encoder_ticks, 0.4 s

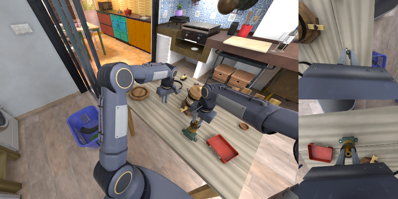R joints -30 37 0 85 -18 70 56, 465 -11 148, 0 0 -100, 30 95 0, 19. L joints -6 33 1 78 -22 72 72, 535 210 143, 0 0 -100, -85 53 0, 12. Torso joints 439. Base. Camera 44 42 657, 62 36 -70, 50 -86 0
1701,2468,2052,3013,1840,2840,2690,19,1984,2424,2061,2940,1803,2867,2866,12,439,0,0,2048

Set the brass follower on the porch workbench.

1716,2363,2047,3106,1840,2848,2668,0,1984,2424,2061,2940,1803,2867,2866,0,439,0,0,2048
